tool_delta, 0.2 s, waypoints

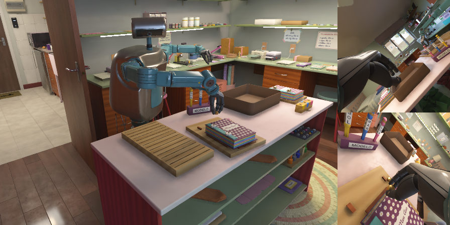R 236 470 1149, 0 100 0, 71 0 70, 16, tips 15 30 124, 21 61 126, 4 62 125. L 313 347 1894, 25 74 -62, -27 67 69, 14, tips 15 -32 124, 21 -61 126, 4 -61 125. Base. Camera 1385, -1 38 93, 100 3 0

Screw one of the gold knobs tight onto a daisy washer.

R480472495500500511485t500509498i500495499m500496499 L500500501500500500499t500501500i500499500m500500500
